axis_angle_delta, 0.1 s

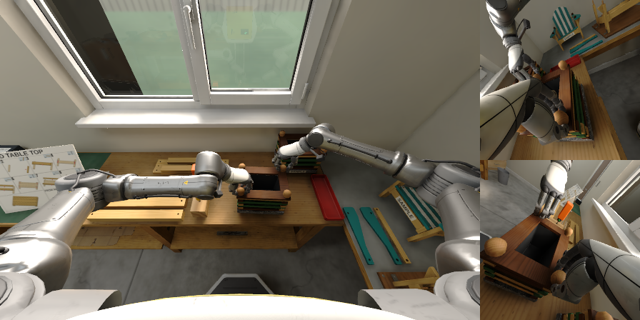R 606 -208 189, -1 -2 -100, 17 99 -2, 23, tips 16 32 134, 25 70 135, 7 72 135, -11 67 132. L 478 -4 188, 1 1 -100, -35 94 1, 23, tips 16 -32 133, 25 -70 135, 6 -72 135, -11 -68 131. Base. Head 0 49. Camera 133 0 786, 66 0 -75, 0 -100 0

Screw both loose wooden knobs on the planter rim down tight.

right position: -0.1 0.1 0.0; rotation: 0.02 -0.02 -1.00 28.5; gripper: 0.9; thumb: 0.2 1.6 -0.4; index: -0.1 -0.7 -0.2; middle: 0.0 -0.5 -0.1; ring: 0.0 0.1 0.0
left position: 0.3 0.1 0.0; rotation: -0.02 0.02 -1.00 28.5; gripper: 0.8; thumb: 0.0 -1.4 -0.3; index: -0.1 0.8 -0.2; middle: 0.1 0.5 -0.1; ring: 0.0 0.1 0.0
head: -0.2 0.0
